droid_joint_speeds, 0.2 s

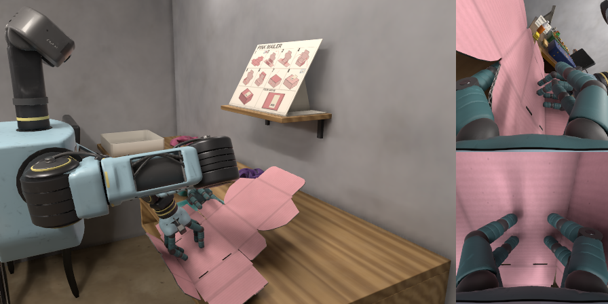R joints 96 10 -115 114 60 -75 -65, 405 17 19, 44 -1 -90, -90 4 -44, 39, tips 19 -27 131, 19 29 131, -19 26 131, -19 -28 131. L joints 44 42 -52 73 140 -70 39, 513 97 91, -4 -98 -17, -75 -8 66, 64, tips 18 39 131, 19 -42 131, -19 -39 131, -19 39 131. Torso joints 637. Base. Camera 42 -861 528, 47 85 -24, 87 -49 0

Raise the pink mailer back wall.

[-0.10, 0.13, 0.22, -0.40, 0.76, 0.14, -0.77, 0.66, 0.000, 0.000, 0.000, 0.000, -0.009, -0.002, 0.000, 0.005, -0.003, 0.000, 0.005, -0.001, -0.26, 0.10, 0.15, 0.31, -0.27, 0.28, -0.80, 0.53, 0.000, 0.000, 0.000, 0.000, 0.000, 0.000, 0.000, 0.000, 0.000, 0.000, 0.000, 0.000, 0.000, 0.000, 0.000, 0.00]
